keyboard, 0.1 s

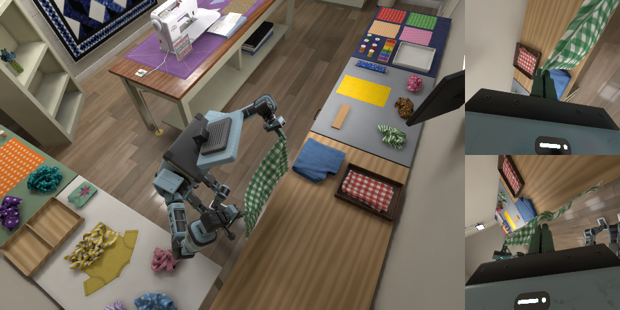R -45 1156 458, 58 71 40, -57 71 -42, 2. L 194 1155 890, 53 71 -47, -66 69 30, 2. Base. Camera 1576, -6 82 56, 100 8 0

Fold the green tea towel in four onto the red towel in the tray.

R> x1 L> x2
